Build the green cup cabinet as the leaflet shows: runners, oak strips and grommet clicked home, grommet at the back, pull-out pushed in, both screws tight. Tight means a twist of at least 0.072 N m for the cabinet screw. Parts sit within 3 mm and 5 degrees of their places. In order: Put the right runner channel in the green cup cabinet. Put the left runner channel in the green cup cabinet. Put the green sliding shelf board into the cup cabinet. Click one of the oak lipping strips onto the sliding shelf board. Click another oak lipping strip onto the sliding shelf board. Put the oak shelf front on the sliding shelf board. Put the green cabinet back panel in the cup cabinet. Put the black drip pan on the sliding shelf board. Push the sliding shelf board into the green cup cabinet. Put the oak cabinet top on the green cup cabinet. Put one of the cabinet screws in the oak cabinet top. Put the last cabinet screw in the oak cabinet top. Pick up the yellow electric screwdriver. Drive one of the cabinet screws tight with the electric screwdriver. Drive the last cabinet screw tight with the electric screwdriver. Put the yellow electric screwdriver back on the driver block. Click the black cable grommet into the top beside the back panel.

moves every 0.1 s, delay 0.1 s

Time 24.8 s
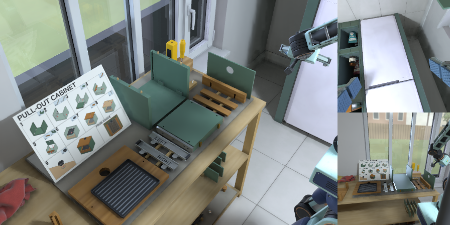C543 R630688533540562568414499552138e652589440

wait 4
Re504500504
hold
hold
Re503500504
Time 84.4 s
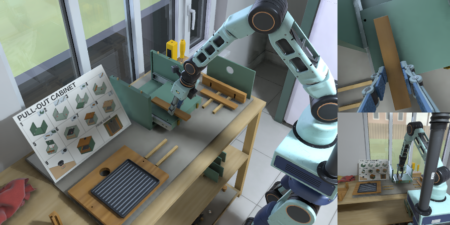C543 R501744524474594523564499577033e566612474

R468503503
R477502503
R487501503
R494500502
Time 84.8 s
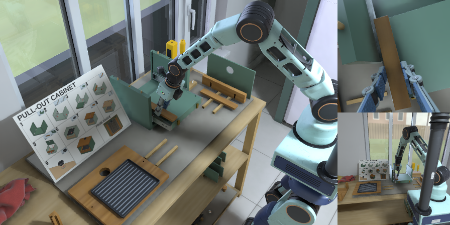C543 R488746525474594523564499577033e559619473

hold
hold
hold
R499501498
R497502497501499500500
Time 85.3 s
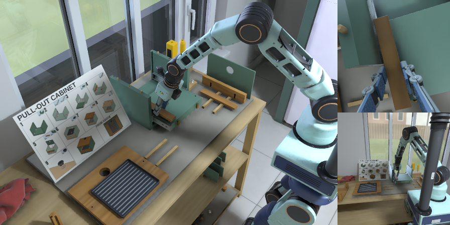C543 R487746525473594523564499577033e558619473

R497502498
R498501499
R499503500
R500505500
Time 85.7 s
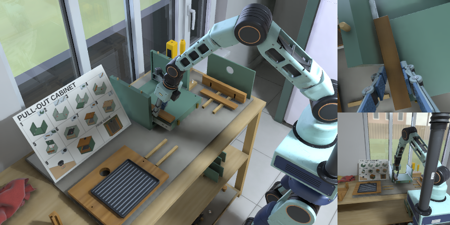C543 R486746525473593523563499577033e557620472

R500506500
R500505499
R501504500
hold
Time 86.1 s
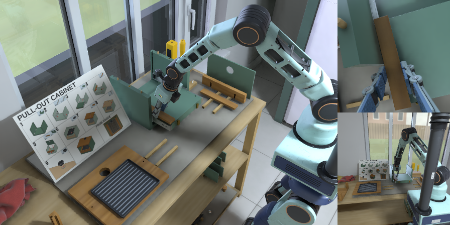C543 R486749524473593523563499578033e556621473

R500500500
R500499500
R500499500500500500510
R500500500500500500508
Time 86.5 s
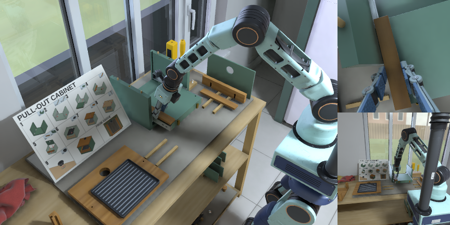C543 R486749524473594523563499578033e556622473

hold
hold
R500499500
R500492500
R500485500
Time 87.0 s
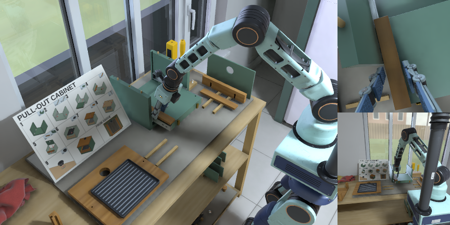C543 R486749524473594523563499578041e556622473

R500487500
R500495500500500500468
R499500501
R499501502
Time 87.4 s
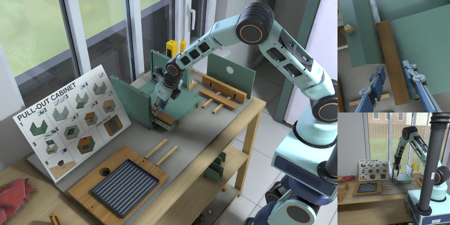C543 R486744525473593523563499577041e558619472

R499501503
R499502504
R496503505
R493505506
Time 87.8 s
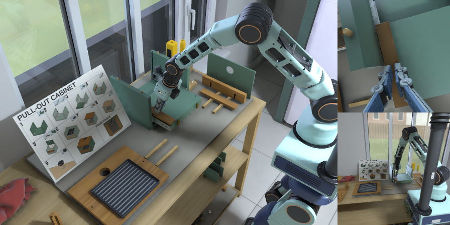C543 R486745526473593523563499577008e557620473

R494509505
R498512502
R501514500
R501519500
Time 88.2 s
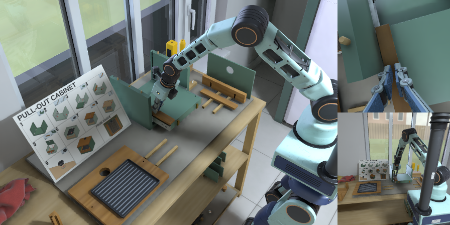C543 R484747528473593523563499577008e555622474

R501519500
hold
hold
R501513500
